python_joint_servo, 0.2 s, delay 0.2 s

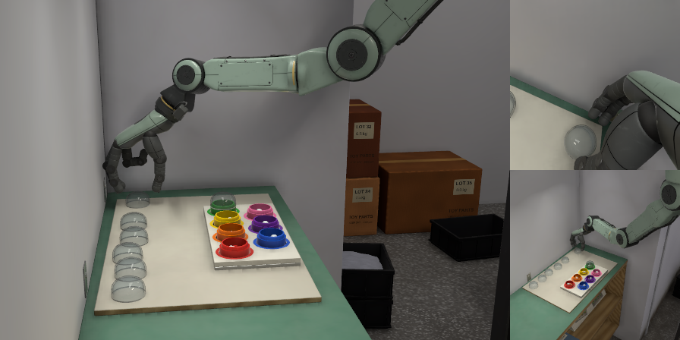R joints 40 34 52 12 -51 -20, 655 -417 55, 0 0 -100, 91 -42 -1, 59, tips 19 17 149, 31 95 150, 8 96 149, -13 48 80. Torso joints 796. Base. Camera 906 919 464, -35 -90 -27, -93 36 1
arm.servo_j([0.699, 0.595, 0.910, 0.202, -0.891, -0.341])
arm.gripper.move(0.059)
arm.move_thumb(0.019, 0.017, 0.149)
arm.move_index(0.031, 0.095, 0.150)
arm.move_middle(0.008, 0.096, 0.149)
arm.move_ring(-0.013, 0.048, 0.080)
torso.move(0.796)
base.move(0.000, 0.000, 0.000)

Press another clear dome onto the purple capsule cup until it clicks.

arm.servo_j([0.694, 0.616, 0.804, 0.215, -0.804, -0.360])
arm.gripper.move(0.060)
arm.move_thumb(0.020, 0.017, 0.149)
